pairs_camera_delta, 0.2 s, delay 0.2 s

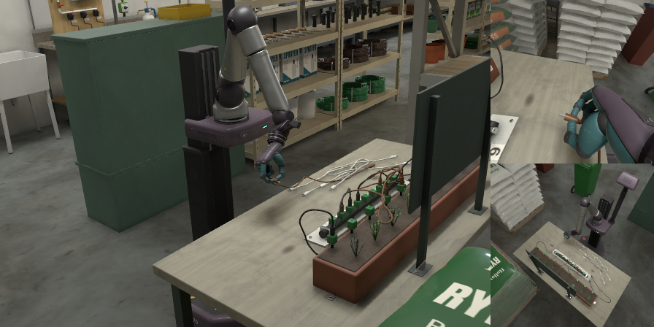R 100 66 1689, 28 96 0, -84 25 -49, 0, tips 17 36 106, 19 57 108, 7 45 63, -10 43 56, -22 42 51. Base. Camera 845, -6 -92 -38

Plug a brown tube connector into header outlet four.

position x=-42 y=+45 z=-40 rotation rx=+0.0 ry=+0.4 rz=+0.2 grip=-1 thumb thumb_x=+2 thumb_y=+18 thumb_z=-10 index index_x=+3 index_y=-17 index_z=-11 middle middle_x=+0 middle_y=+0 middle_z=+0 ring ring_x=+0 ring_y=-1 ring_z=+0 little little_x=+1 little_y=-1 little_z=+0 | base forward=+0 left=+0 turn_left=+0.0
